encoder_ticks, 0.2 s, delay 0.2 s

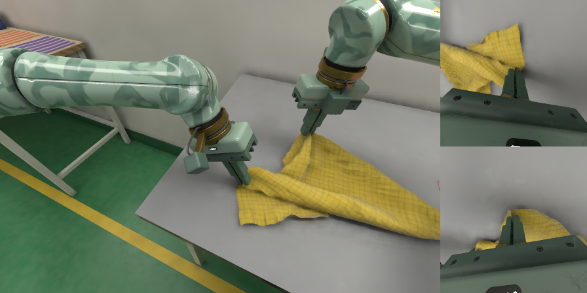R joints 126 44 -93 103 -116 113 22, 571 -201 211, 1 2 -100, -1 -100 -2, 2. L joints 121 22 -97 108 131 -68 74, 467 -48 172, -20 -46 -86, 36 78 -51, 2. Torso joints 101. Base. Head 0 48. Camera 267 0 489, 67 0 -74, 0 -100 0
3483,2547,988,3218,726,3332,2304,2,3419,2300,949,3276,3539,1272,2889,2,101,0,0,2048,2048,2593

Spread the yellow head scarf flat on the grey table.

3515,2518,991,3160,696,3356,2375,5,3419,2300,949,3276,3539,1272,2889,5,101,0,0,2048,2048,2592
